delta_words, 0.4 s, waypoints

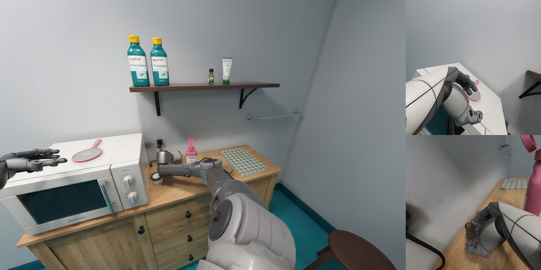R -225 582 871, -38 71 59, 84 0 54, 30, tips 15 27 134, 26 73 135, 7 73 135, -11 43 71. L -482 253 381, 48 31 82, 87 0 -50, 48, tips 13 -19 134, 26 -83 136, 6 -83 135, -11 -44 72. Camera 1426, 0 41 91, 100 0 0

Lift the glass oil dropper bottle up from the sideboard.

R left 2 away 2 tipnear 2 tipright 2 close 20t502523493i499489497m500488496r500500496 L right 0 tipaway 0t500500500i500500500m500500500r500500500
